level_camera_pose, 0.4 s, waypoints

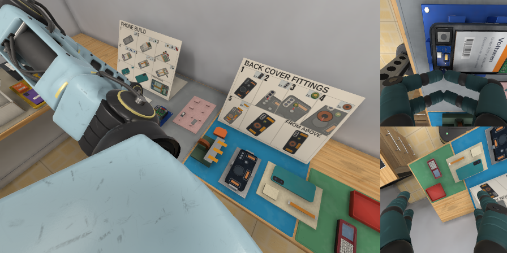R 505 292 49, 0 100 0, -53 0 85, 112, tips 19 -66 131, 19 66 131, -19 66 131, -19 -66 131. L -174 596 394, 19 97 -13, 55 0 83, 0, tips 19 8 109, 19 -8 109, -19 -7 108, -19 7 108. Base. Head 58 55. Camera 623, 0 82 57, 100 0 0
R626573262500600500447500585112t500500500i500500500m500500500r500500500 L457649349519597487555500583000t500500500i500500500m500500500r500500500 B500500500 E500500

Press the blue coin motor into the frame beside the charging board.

L457652348519597487555500583000t500497498i500504497m500501499r500499499
